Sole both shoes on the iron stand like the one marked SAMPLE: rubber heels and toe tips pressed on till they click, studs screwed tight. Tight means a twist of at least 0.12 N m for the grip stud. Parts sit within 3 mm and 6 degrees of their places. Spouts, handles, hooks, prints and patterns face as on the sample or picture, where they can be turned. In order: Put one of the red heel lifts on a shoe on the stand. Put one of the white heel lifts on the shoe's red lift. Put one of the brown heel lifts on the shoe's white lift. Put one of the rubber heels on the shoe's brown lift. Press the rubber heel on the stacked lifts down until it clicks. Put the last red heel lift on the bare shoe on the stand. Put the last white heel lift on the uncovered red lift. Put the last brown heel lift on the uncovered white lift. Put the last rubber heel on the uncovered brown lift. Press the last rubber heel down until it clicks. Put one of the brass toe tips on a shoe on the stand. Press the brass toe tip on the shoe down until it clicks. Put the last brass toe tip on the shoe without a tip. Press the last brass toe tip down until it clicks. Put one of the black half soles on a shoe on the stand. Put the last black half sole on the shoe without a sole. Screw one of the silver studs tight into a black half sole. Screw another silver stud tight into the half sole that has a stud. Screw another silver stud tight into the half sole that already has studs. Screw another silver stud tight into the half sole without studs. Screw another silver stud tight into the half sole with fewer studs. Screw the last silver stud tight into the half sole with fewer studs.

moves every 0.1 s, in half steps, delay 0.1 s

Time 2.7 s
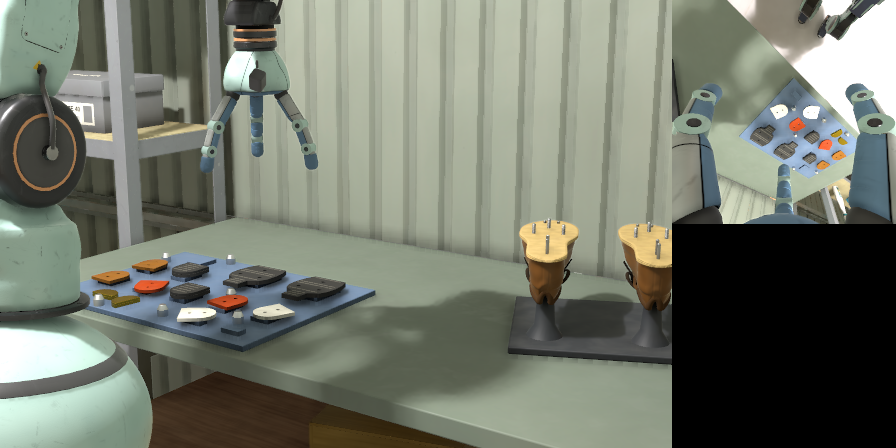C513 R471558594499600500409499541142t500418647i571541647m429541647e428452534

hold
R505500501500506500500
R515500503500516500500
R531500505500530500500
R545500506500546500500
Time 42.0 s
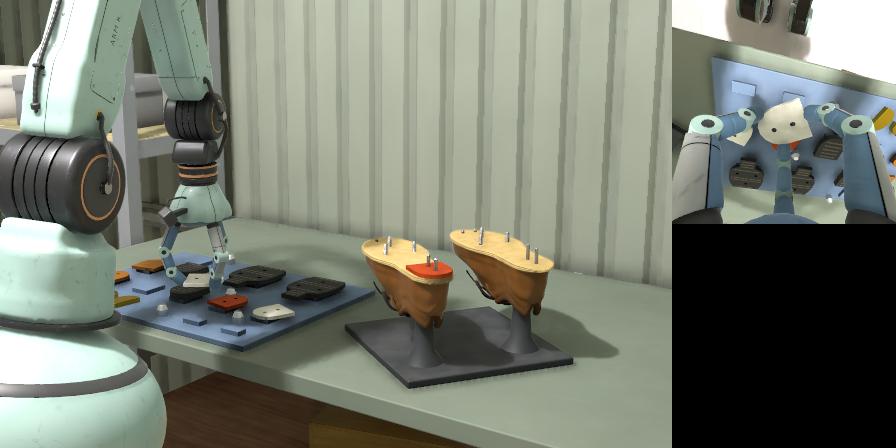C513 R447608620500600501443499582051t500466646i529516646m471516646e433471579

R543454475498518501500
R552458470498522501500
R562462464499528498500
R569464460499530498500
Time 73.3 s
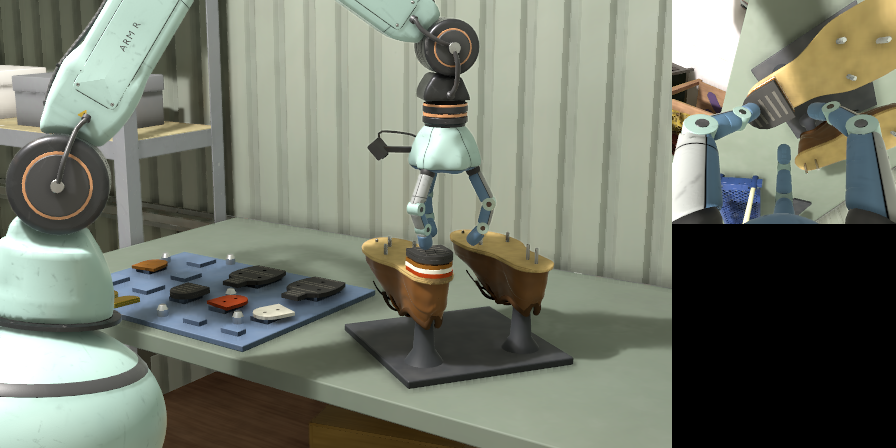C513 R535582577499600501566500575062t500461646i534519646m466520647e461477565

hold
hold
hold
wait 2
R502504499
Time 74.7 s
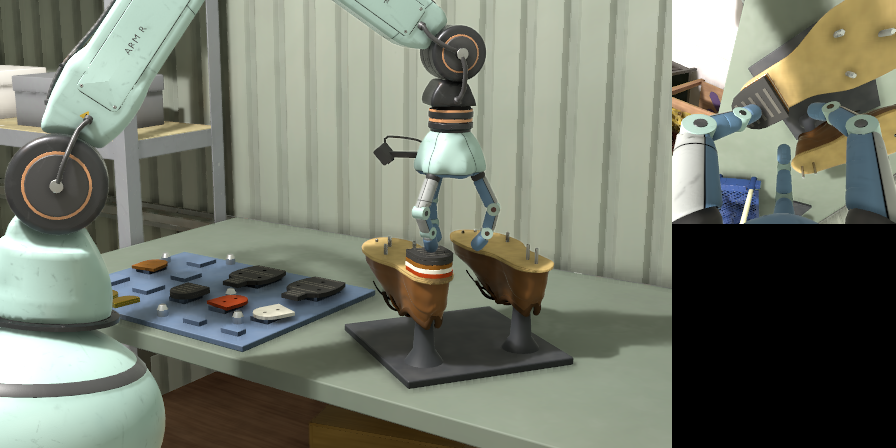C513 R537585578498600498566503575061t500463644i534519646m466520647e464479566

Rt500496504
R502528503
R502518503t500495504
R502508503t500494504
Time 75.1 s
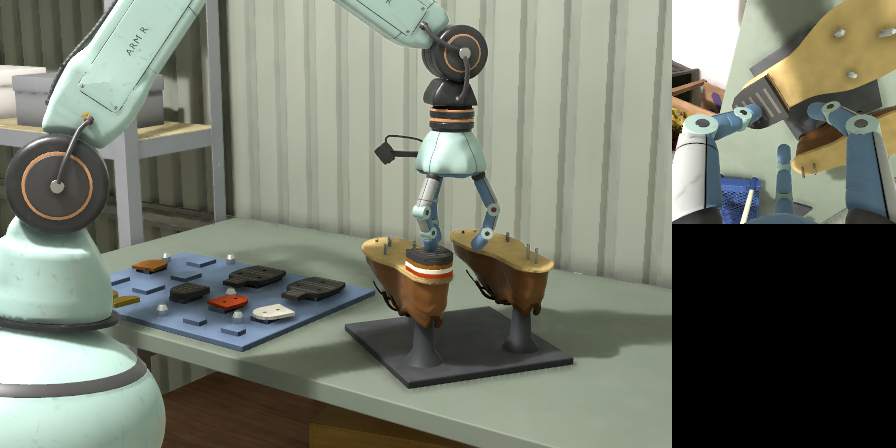C513 R537584578497600498566504575061t500463646i534519646m466520647e465480567

R501498502
R498492501
R498490501t500496501
R500492500t500500499
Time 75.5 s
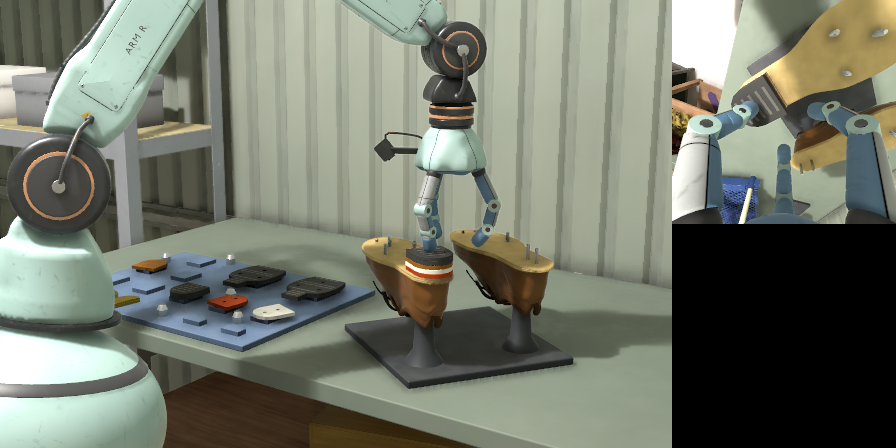C513 R537583579498600500566501575064t500458649i534519646m466520647e463479566

Rt500502498
Rt500503498
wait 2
R500504500
R500510500
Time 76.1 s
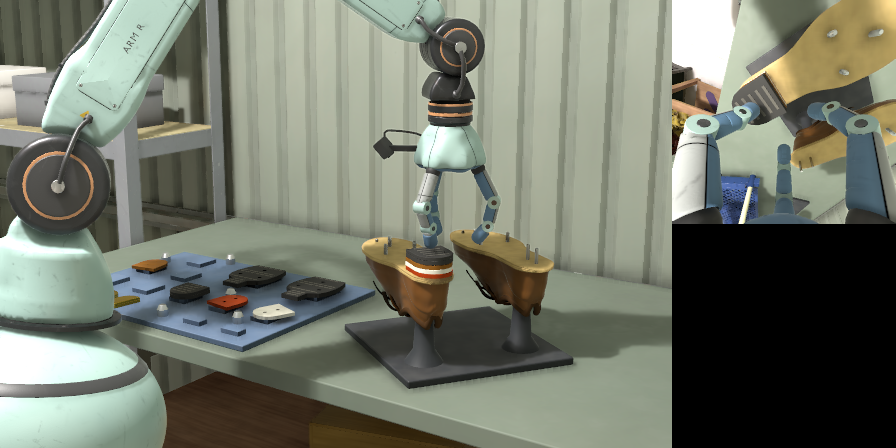C513 R537582579499600501566500575063t500460647i534519646m466520647e462478566

R500520500
R500526500
R501532502
R501540502
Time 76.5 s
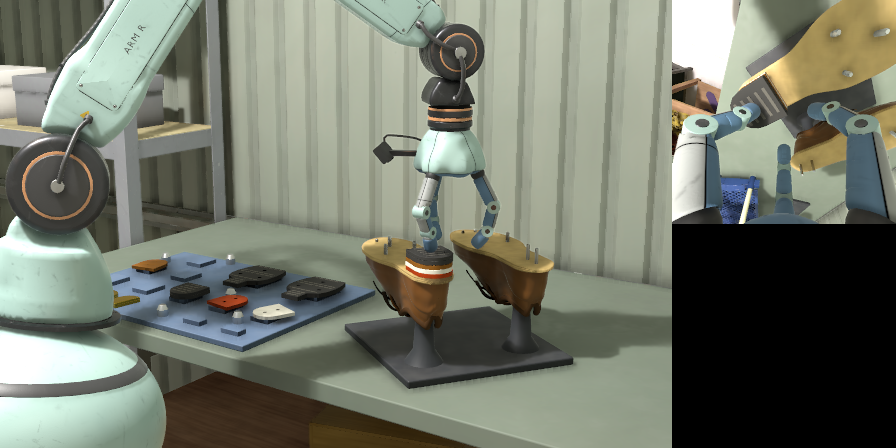C513 R537584579499600500566500575062t500461646i534519646m466520647e464479566

R502546503
R502548503
R503548505t500497504
R503544505t500496505
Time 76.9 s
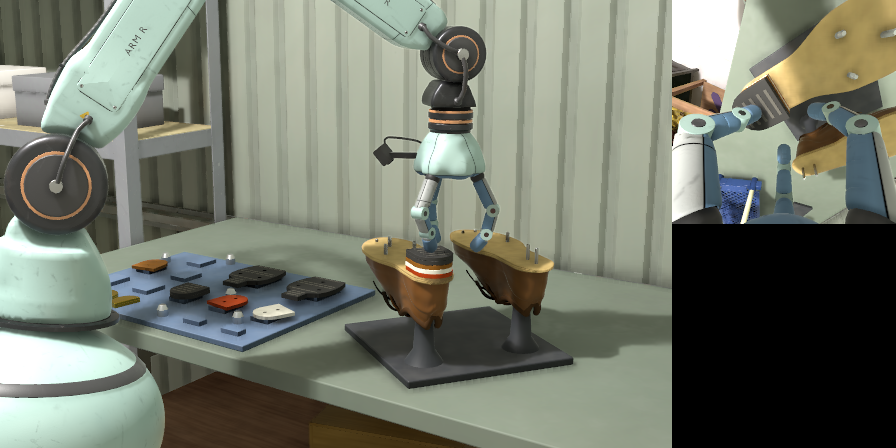C513 R536585578497600497566504575061t500463643i534519646m466520647e465480567

R503534505t500495506
R505520504
R503508505t500494506
R502498503
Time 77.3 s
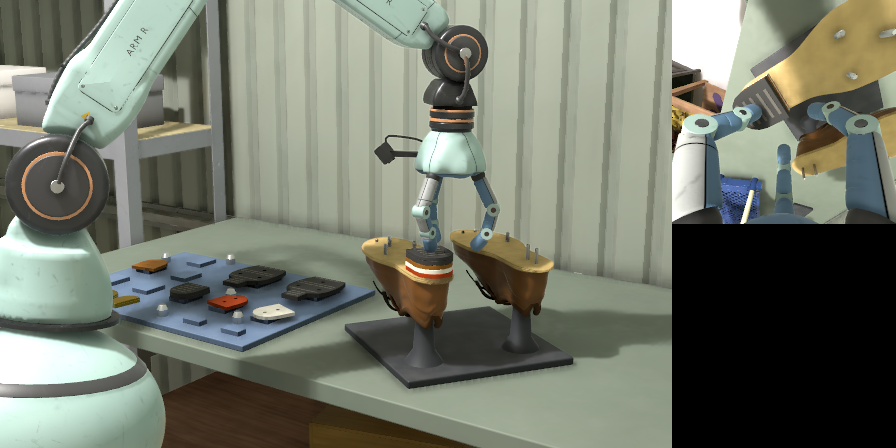C513 R537584578497600497566504575061t500462646i534519646m466520647e465480567

R500494500t500495503
R499492498t500496501
R500492500
Rt500502497
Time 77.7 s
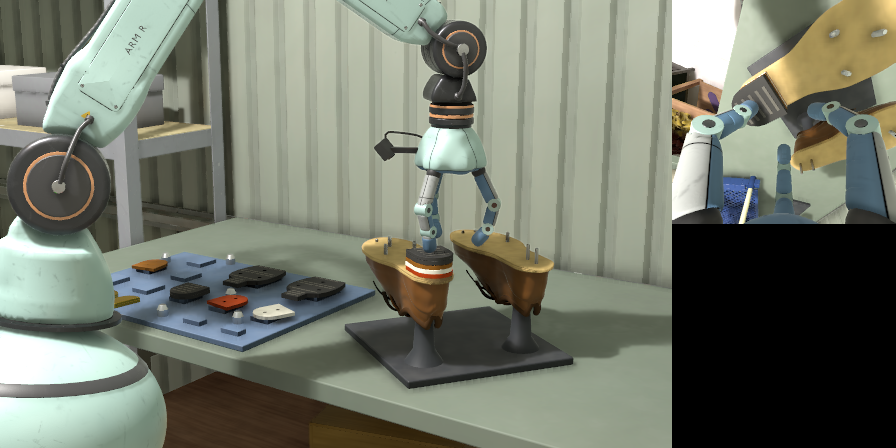C513 R537583579498600500566501575065t500457650i534519646m466520647e463478566

Rt500504497
hold
hold
R491490505t500500499i501501500
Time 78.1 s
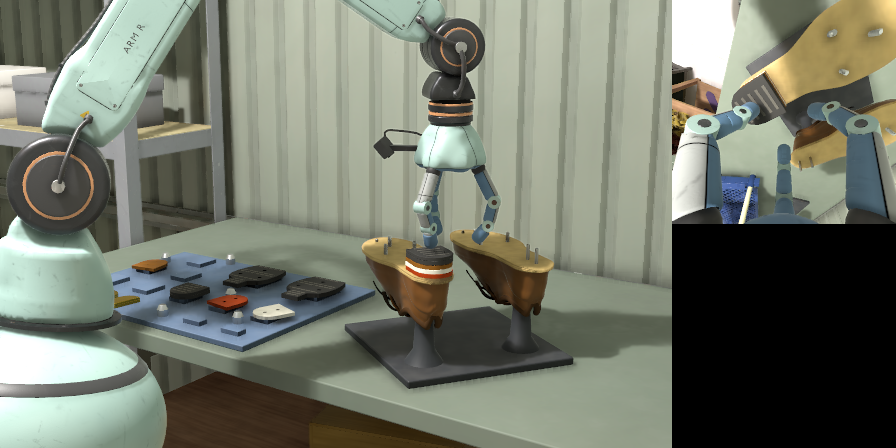C513 R537582579499600501566500575063t500460647i534519646m466520647e462478566

R482482513
R462480526
R443482542500498500500
R425486555500496500500
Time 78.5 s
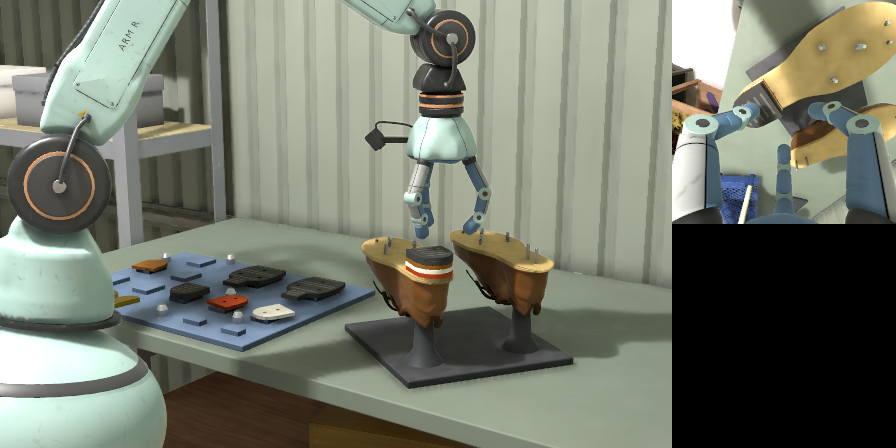C513 R533579582499600501566500575063t500460646i535520646m466520647e458476566

R415494561500496500500
R414498563500494500500
R414500563501494502500
R412502564501494502500
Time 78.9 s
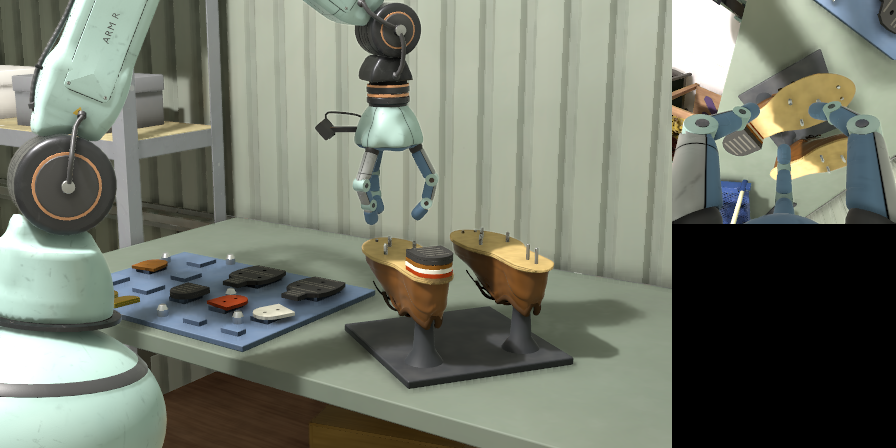C513 R515577595500600500563500578063t500460646i535520646m466520647e445470567

R412506564501492502500
R412512564501492502500
R414516563501492502500
R414520563501492502500
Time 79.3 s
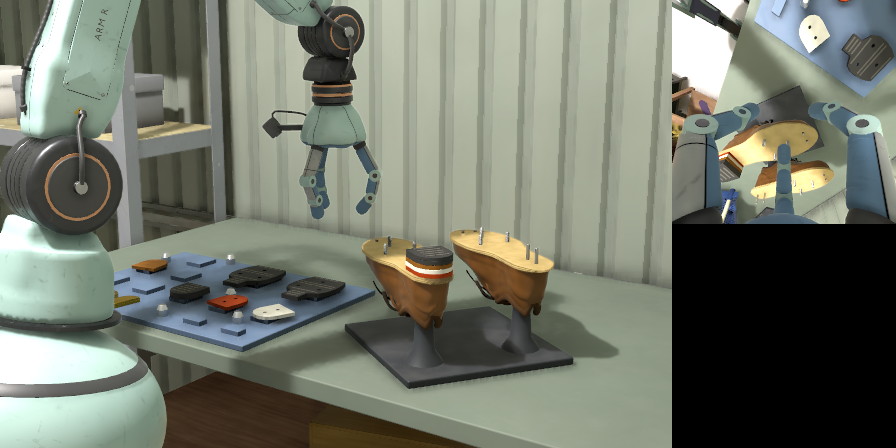C513 R495579609500600500559500581063t500460646i535520646m466520647e437468567

R414526563501492502500
R418530559501494502500
R422532557503494501500
R430534552503494501500
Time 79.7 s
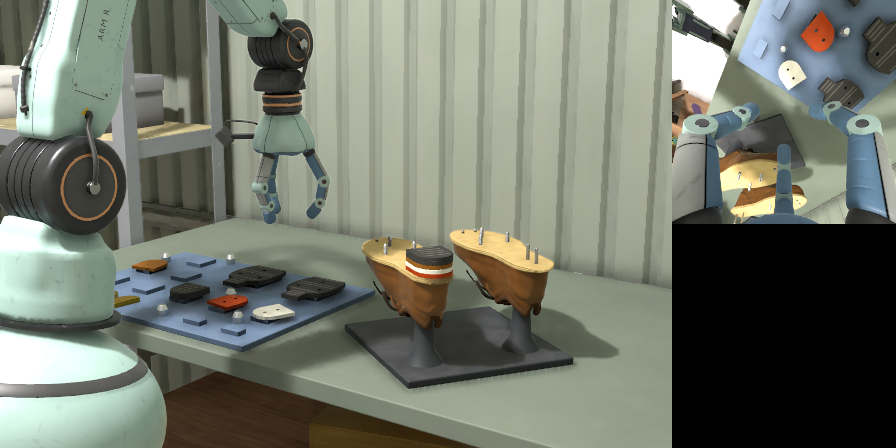C513 R477584622500600500554500584063t500460646i535520646m466520647e434468569

R443536542501494502500
R451542535501494502500
R456546532501496502500
R463550528501496502500
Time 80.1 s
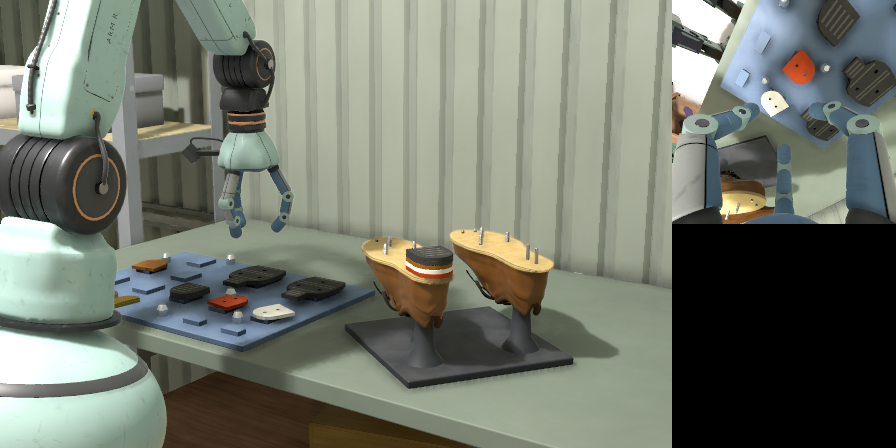C513 R463592632500600500550500587063t500460646i535520646m466520647e434470576

R470554524
R476558518501498502500
R480560514
R486560508502498499500
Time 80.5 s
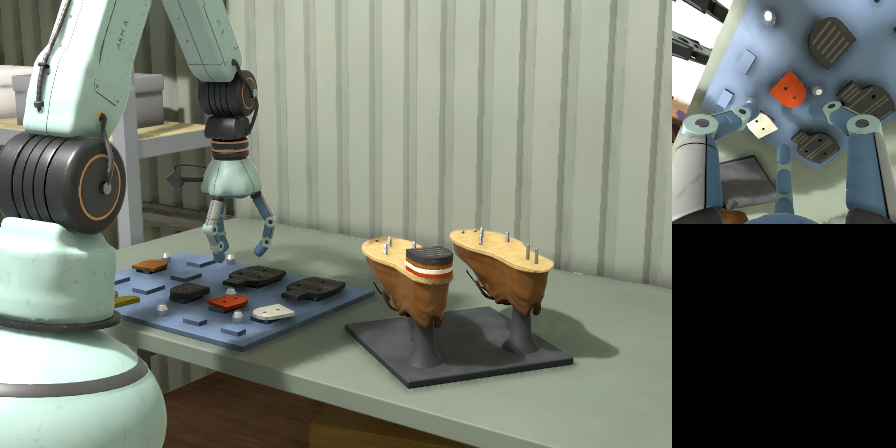C513 R456604637499600500548500588063t500460646i535520646m466520647e437475586

R493554504502498499500
R497536502
R498520501
R500508500
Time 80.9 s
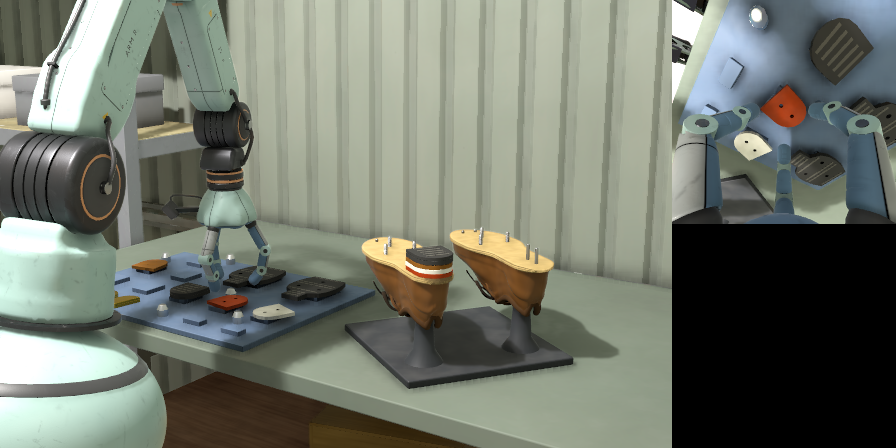C513 R454615639500600500547500588063t500460646i535520646m466520647e439480594

hold
hold
hold
hold
R498510501
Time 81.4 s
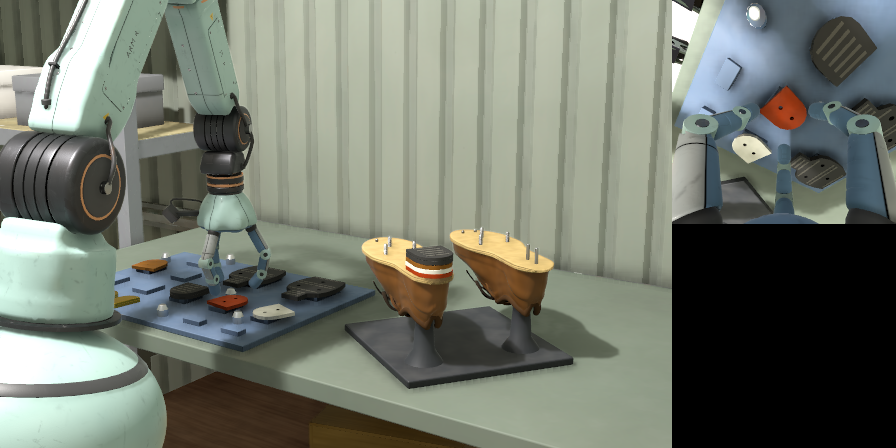C513 R454616639500600501547500588063t500460646i535520646m466520647e440480594

R498522501
R499530503
R501532502
R500524500
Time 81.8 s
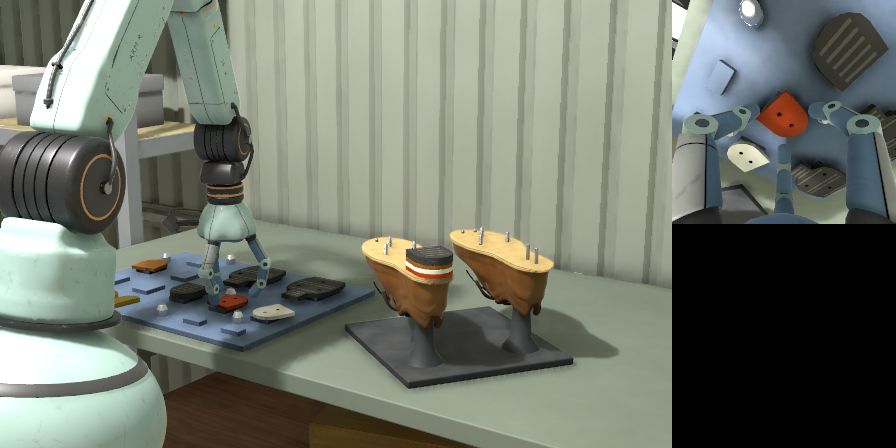C513 R454621639500600501548500588063t500460646i535520646m466520647e441483597

R499514498
hold
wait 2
Rt500504500i496498500m504498500
hold
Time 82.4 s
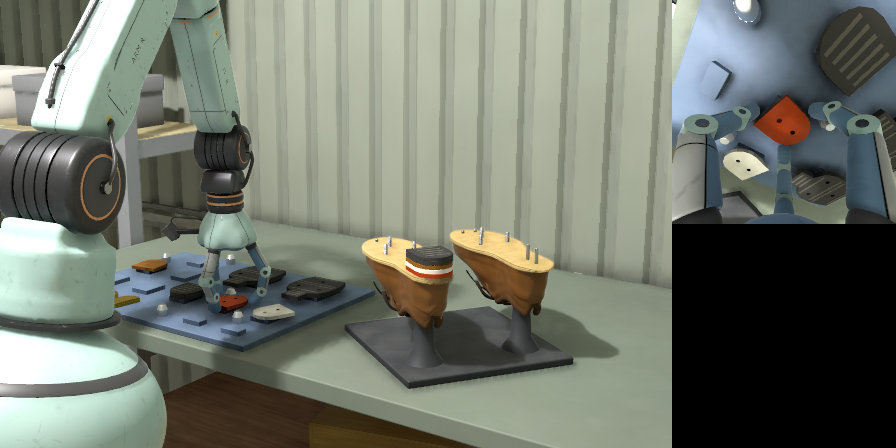C513 R454624639500600501547499588063t500460646i535520646m466520647e442485600

Rt500504500i496498500m504497500
Rt500504500i496498500m504497500
Rt500504500i496497500m504497500
Rt500501499i498498499m503499499
Rt500505499i493496498m508496498
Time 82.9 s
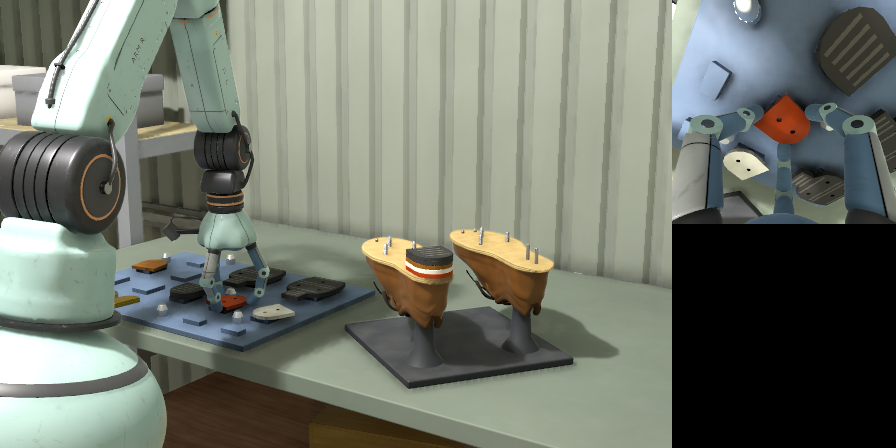C513 R454624639500600501547499588054t500465647i531518647m470517647e442484600

Rt500509497i488493496m512493495
R500494500t500510498i487494496m512493496
R500484500m512493496
R500466500498502501500
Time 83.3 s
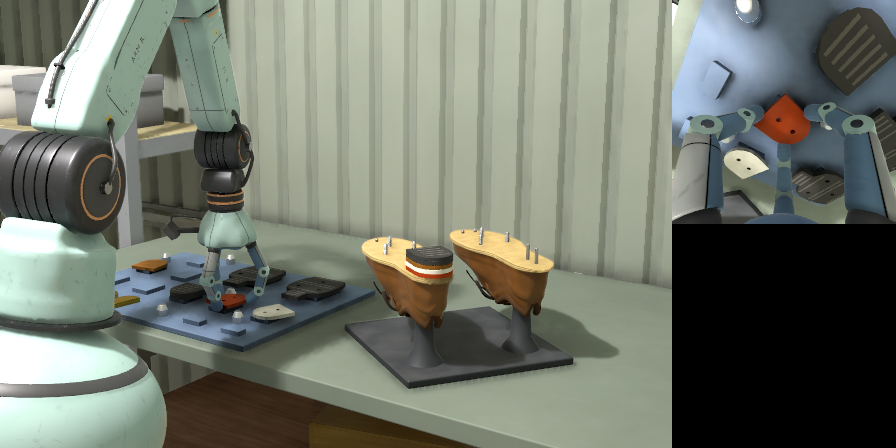C513 R454623639500600501547500588052t500466646i530517646m471517646e442484599

R500446500500504500500
R502430499500510500500
R505420497500518500500
R513420495500522500500
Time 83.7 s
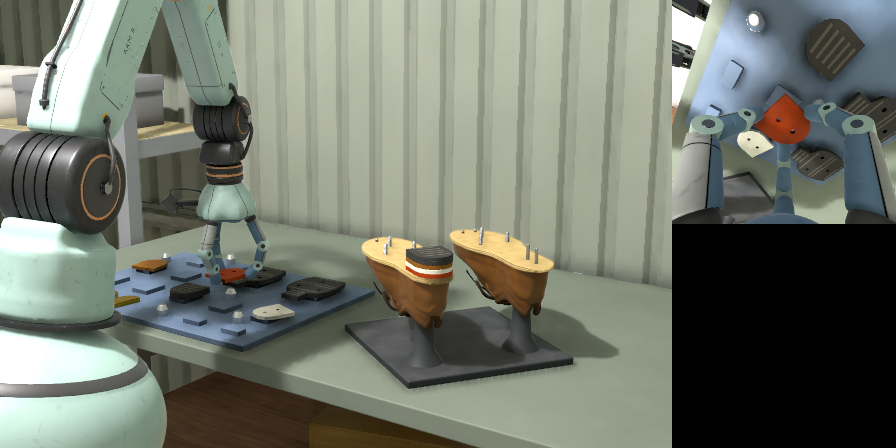C513 R454610639500600501552500585052t500466646i530517646m471517646e438478592

R520428491498522501500
R527436487498524501500
R535442485500526500500
R542450481500526500500
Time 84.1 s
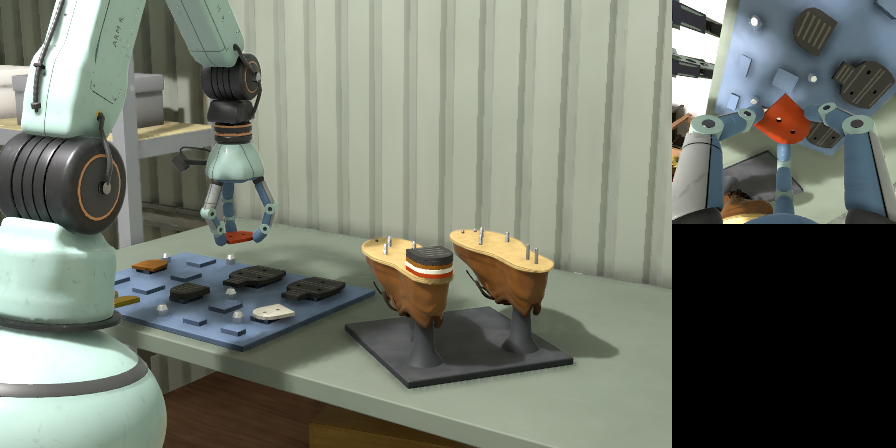C513 R459595636499600501567500574052t500466646i530517646m471517646e435472580

R551456476500528500500
R557462472498532501500
R566468467497534499500
R576472463499540498500
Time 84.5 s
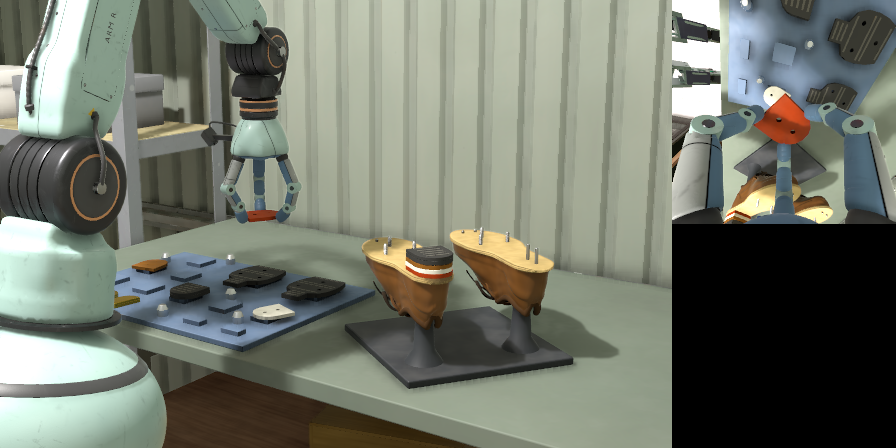C513 R471585631499600501582501557052t500466646i530517646m471517646e434469573

R584478458499546498500
R594480455499552498500
R597482451498554501500
R597486451500554500500
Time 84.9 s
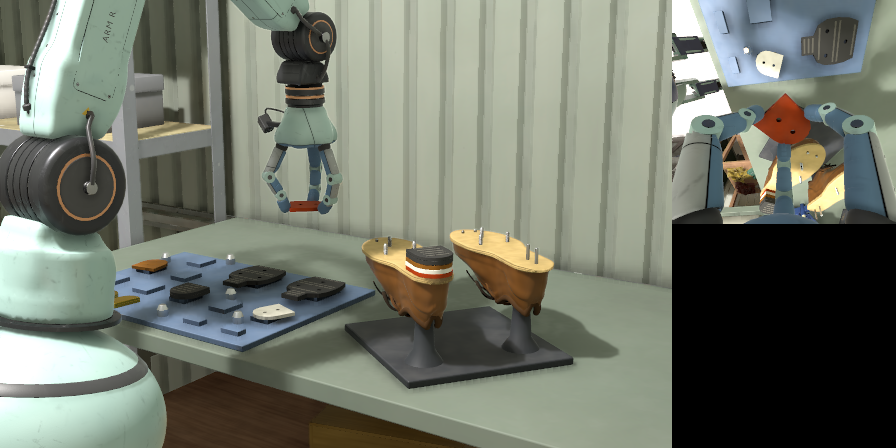C513 R490580621499600501597501524052t500466646i530517646m471517646e437469571

R598488453499554498500
R598492453499554498500
R596494454499552498500
R597496451499552498500
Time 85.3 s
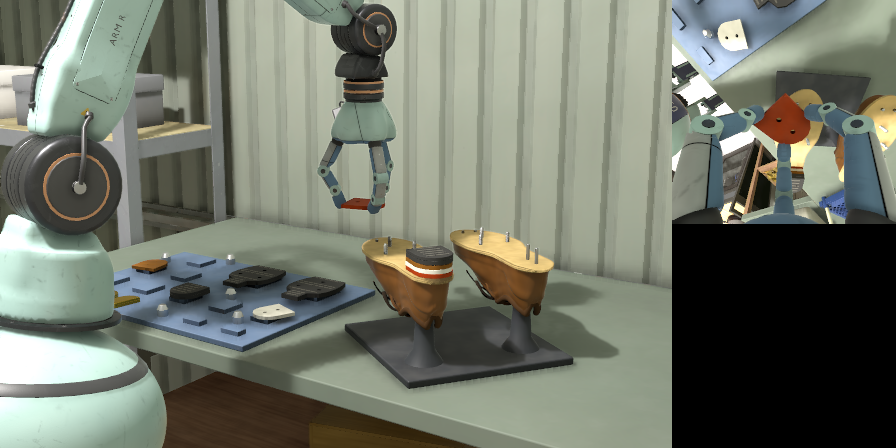C513 R511578611499600501599501483052t500466646i530517646m471517646e446472572

R598498450499552498500
R598502453499548498500t500509497i487495496
R596502454499546498500
R596500454499542498500
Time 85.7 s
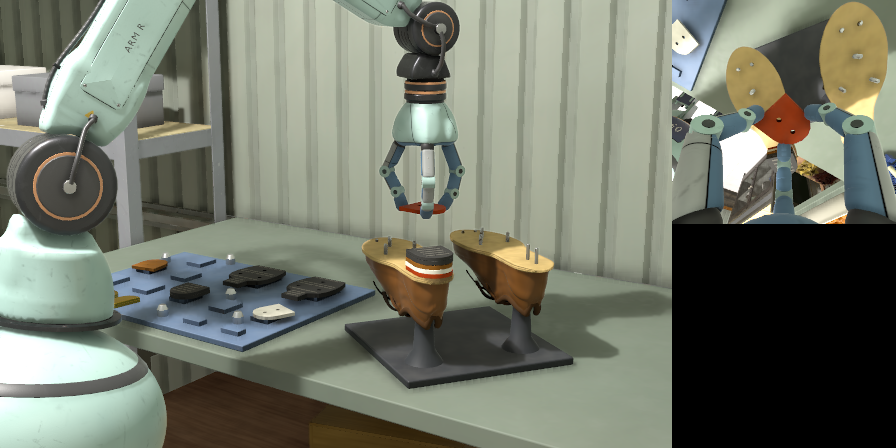C513 R533577600499600501585501447052t500466646i530517646m471517646e458477572

R595502452499538498500
R595506452499536498500
R591510454499530498500
R578516462500522500500
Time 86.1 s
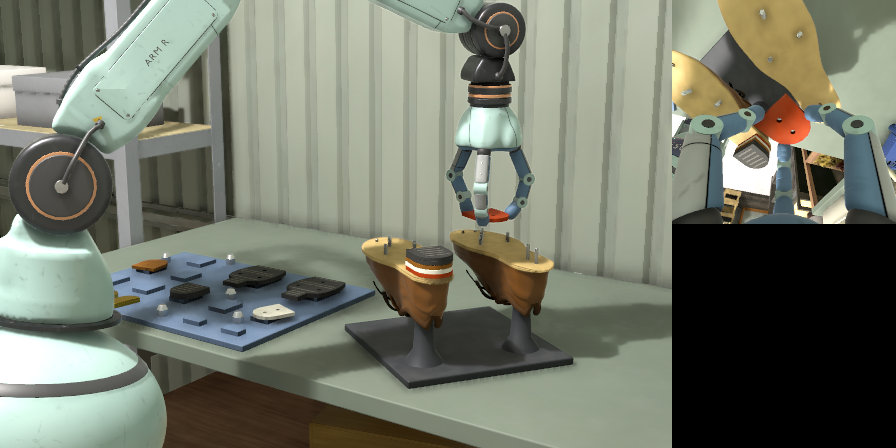C513 R554578590499600501566501425052t500466646i530518646m471517646e473487570

R559522471500514500500
R538522483499506498500
R517518493
R505512497
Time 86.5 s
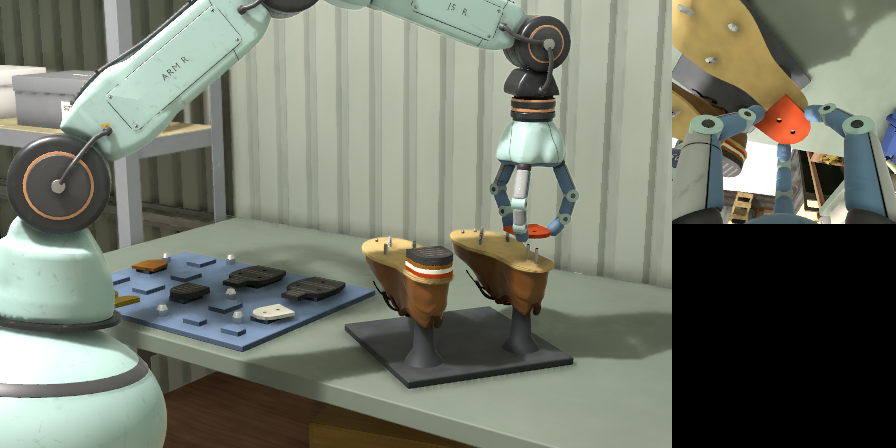C513 R566582584499600500559501419052t500466646i530518646m471517646e484496568

hold
hold
hold
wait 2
R501506502500502500500
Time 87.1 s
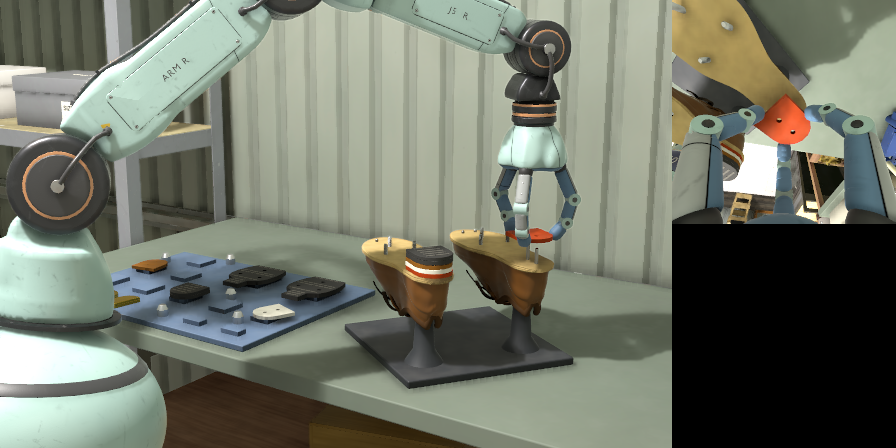C513 R566583584499600500559501419052t500466646i530518646m471517646e485497568

R500512504
R500510504499502498500
R501506502
R500506500
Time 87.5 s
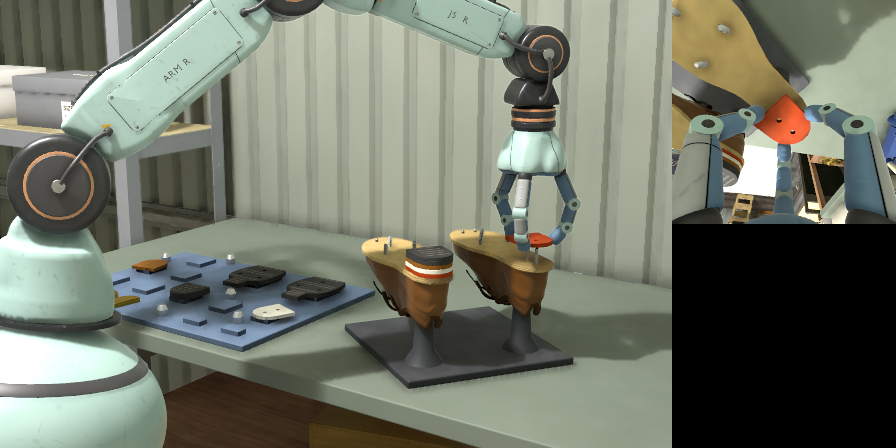C513 R566585585500600500558500418052t500466646i530518646m471517646e485497569

R500508500
R500510500
R500512500
R500516500
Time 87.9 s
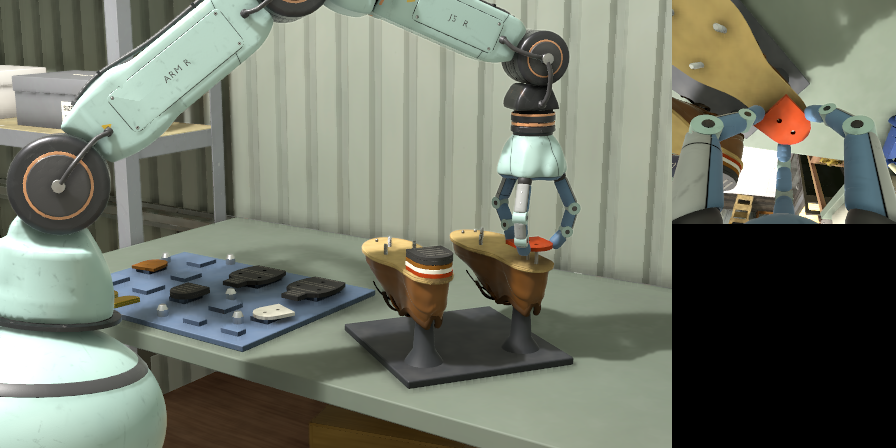C513 R566587585500600500558500418052t500467646i530518646m471517646e485498569

R501520502
R500516500
R500508500
R500504500
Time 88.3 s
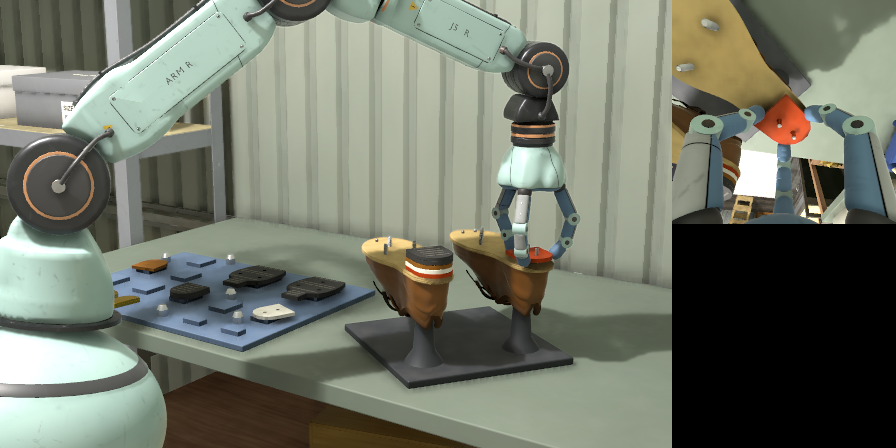C513 R566591585500600500558500418052t500467646i530518646m471517646e486499569

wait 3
Rt500504499i494497498m507497498
Rt500501500i499500500m501500500
Rt500498500i502501500m498501500
Rt500496500i503502500m496502500
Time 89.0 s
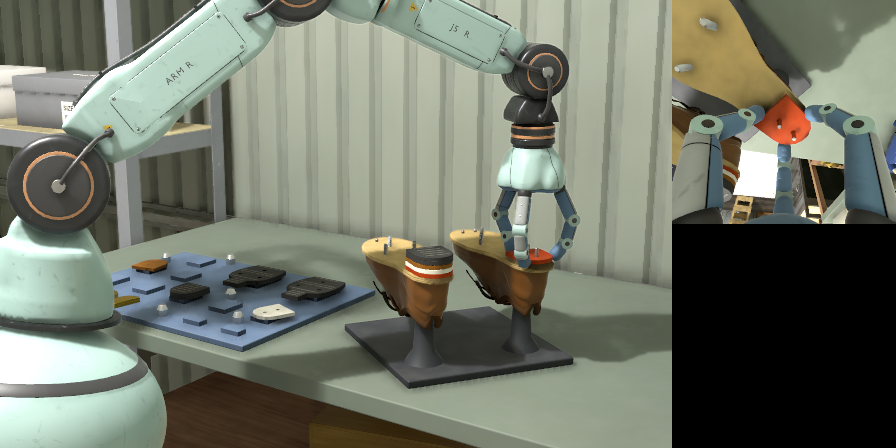C513 R566591585500600500558500418053t500466646i530518646m470518646e486499569

Rt500496500m497501500
hold
hold
Rt500499500
R498490501t500499500
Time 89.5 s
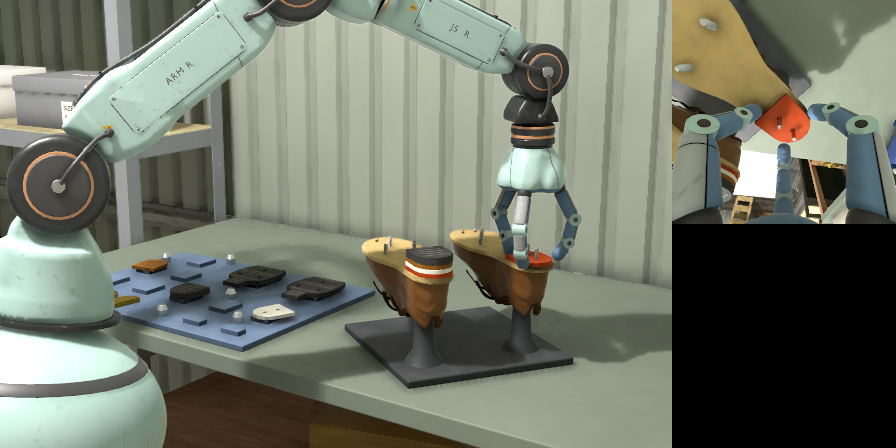C513 R566591585500600500558500418060t500463646i533520646m467519647e486499569

R498474501
R497452502m499501500
R492432502500498500500t500499500i501500500
R484428505499496503500
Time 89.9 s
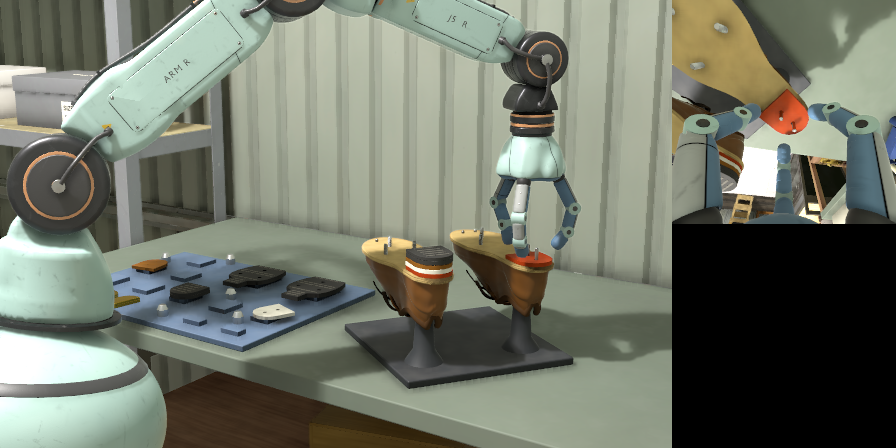C513 R566585585500600500558500418061t500462646i533520646m467519647e484497569

R479432508499496503500
R473446513500496500500t500499501
R465456515500496500500
R455470519500494500500
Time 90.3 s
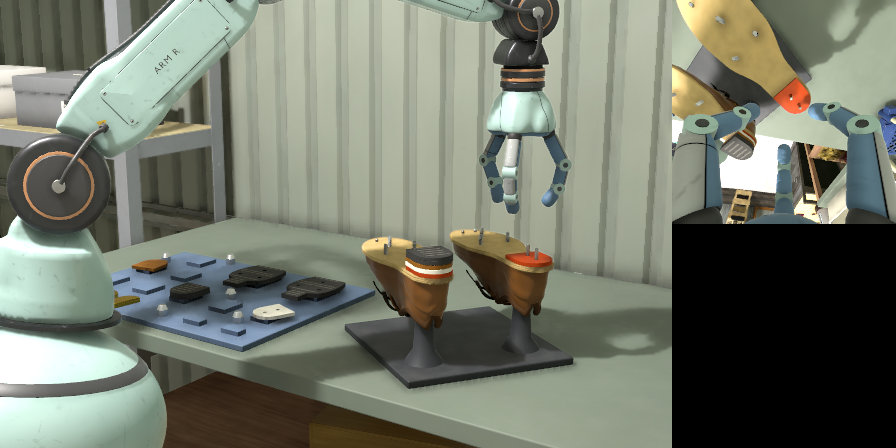C513 R561571587500600500560500420063t500461646i534520646m466520647e478491568

R448482523500494500500
R435492528500494500500
R419502535501490502500
R407510539501488502500
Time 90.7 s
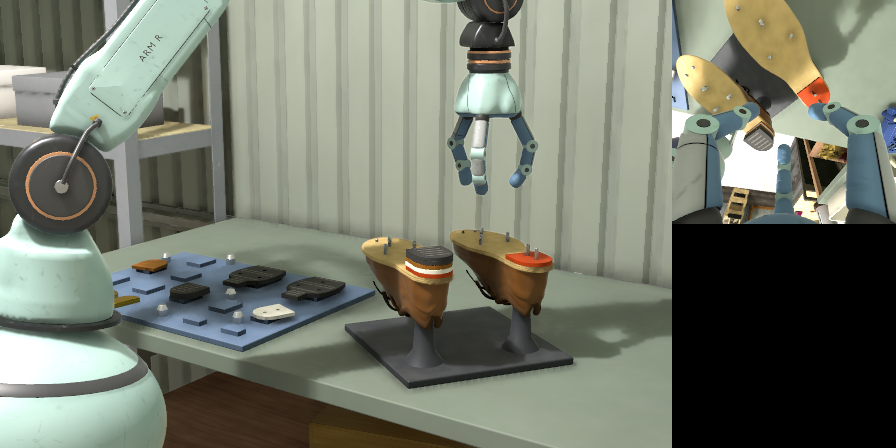C513 R550566592500600500564500423063t500460647i534520646m466520647e468483570

R403516540501488502500
R401520541501488502500
R402522542501486502500
R406524540500486500500
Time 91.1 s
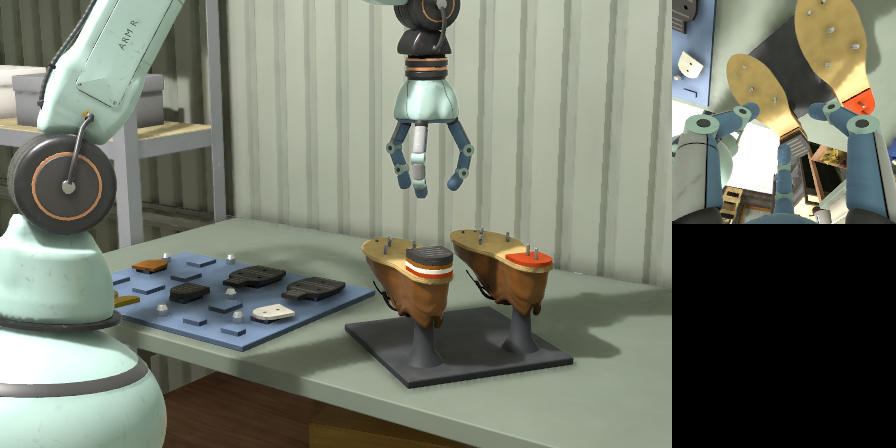C513 R528570600500600500571500429063t500460647i534520646m466520647e454475570

R404528541500486500500
R404530541501486502500
R404530541501486502500
R407530539501488502500
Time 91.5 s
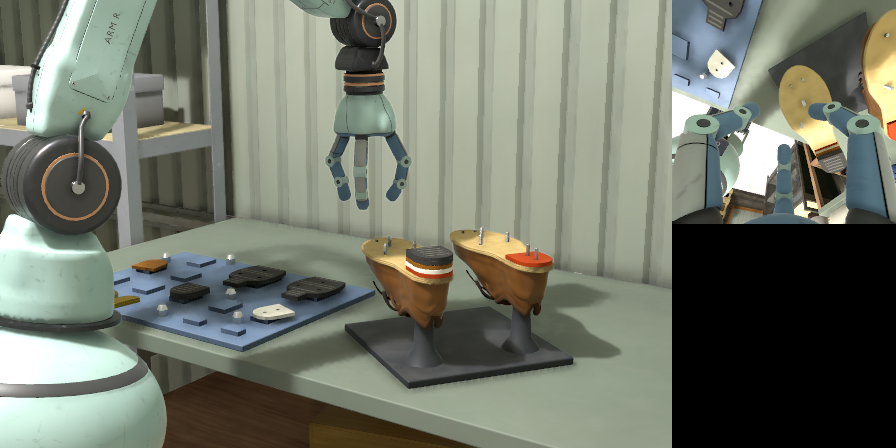C513 R507576610500600500578500437063t500460647i534520646m466520647e443470570

R415528537501488502500
R426532531501490502500
R431540528501492502500
R441544525501492502500
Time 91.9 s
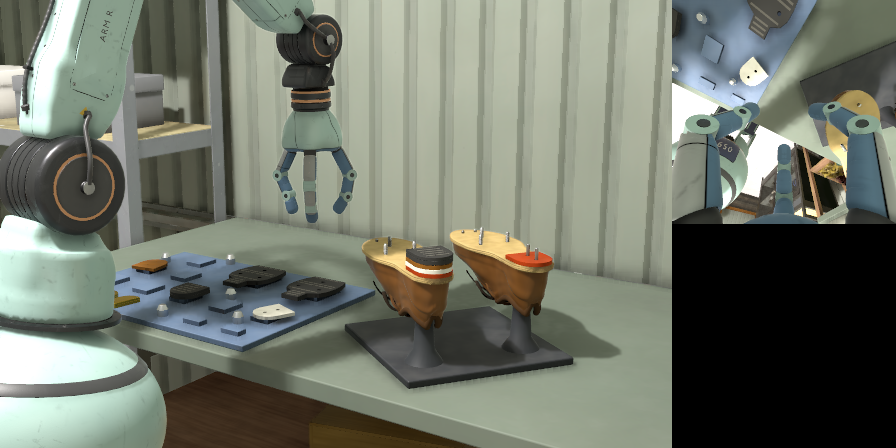C513 R488583617500600500583500445063t500460647i534520646m466520647e437469570

R450548522501492502500
R460554518501492502500
R468560516501494502500
R475566512503494501500
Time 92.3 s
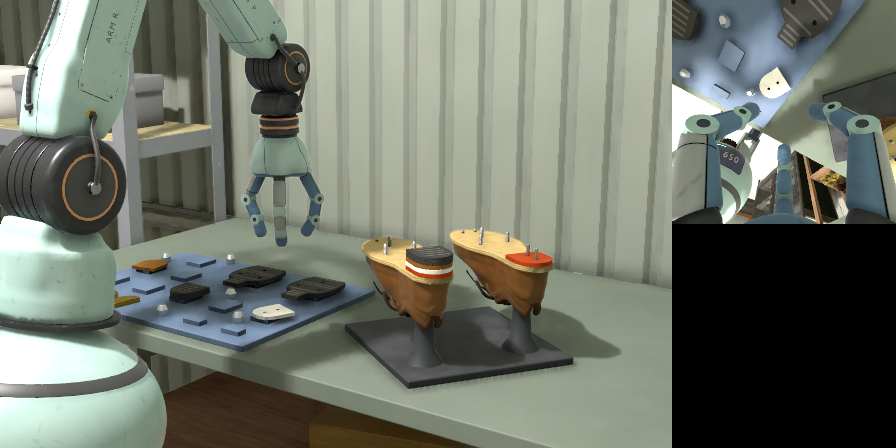C513 R476593622500600500586500450063t500460647i534520646m466520647e438470574

R482572508503494501500
R489570504500496500500
R494566501500498500500
R498552501
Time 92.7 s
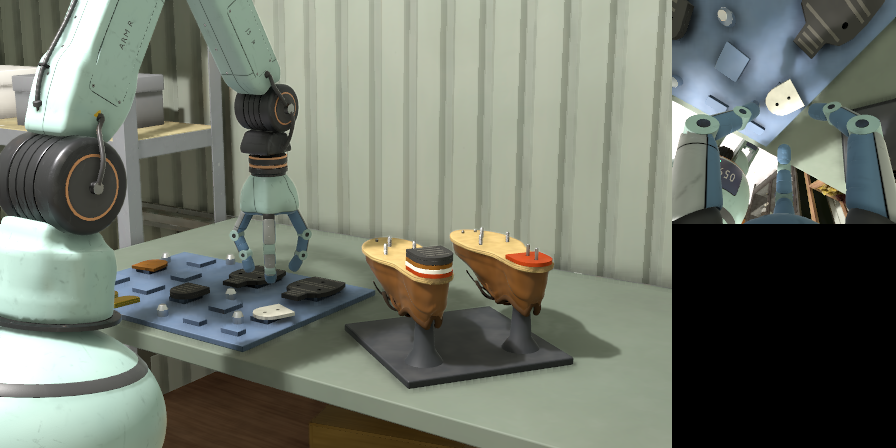C513 R472609624499600500588500453063t500460647i534520646m466520647e443475583

R500532500
R502514499
hold
R500500500
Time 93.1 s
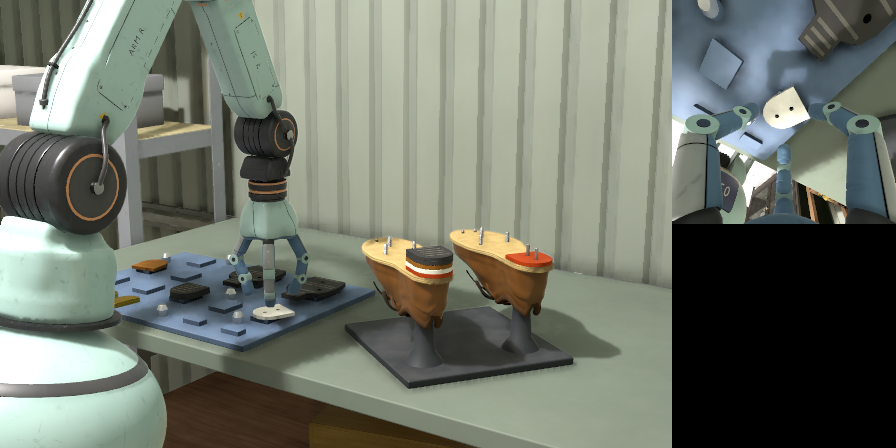C513 R472616624499600500588501453063t500460647i534520646m466520647e447479588

hold
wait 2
R499510503
R499520503
R499528503
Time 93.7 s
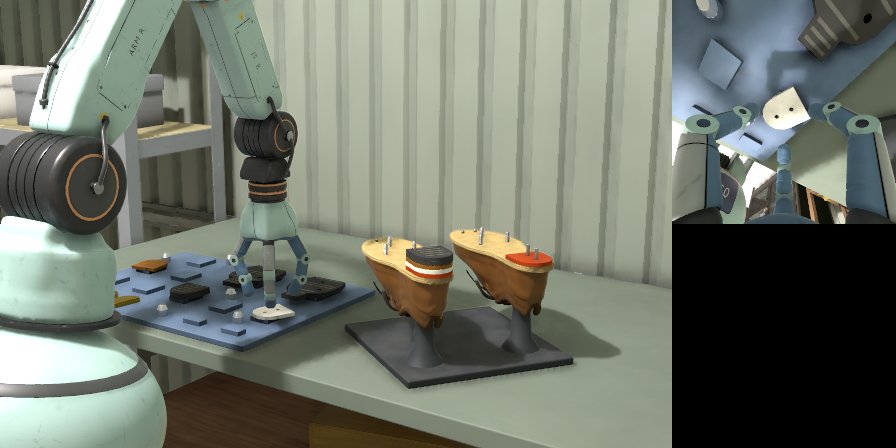C513 R472617624500600500588501453063t500460647i534520646m466520647e447480589

R499530503
R499524503
R500512500
R500506500
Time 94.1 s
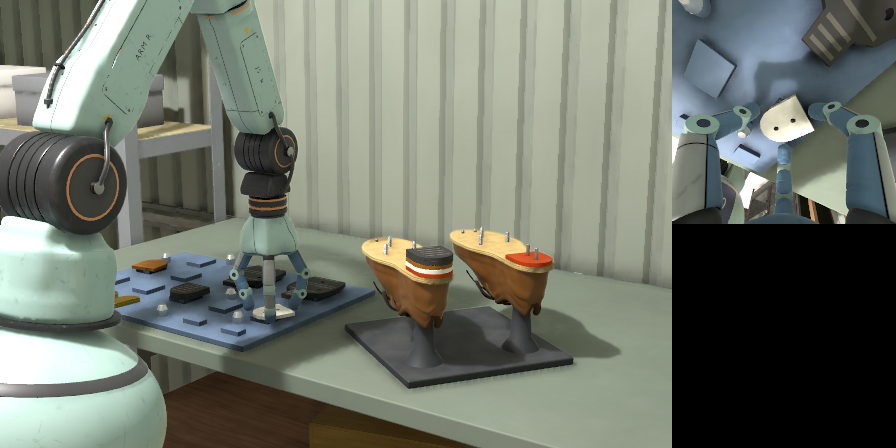C513 R472623625499600500588501453063t500460647i534520646m466520647e450483593

hold
hold
hold
Rt500506500i496497501m504497500
hold
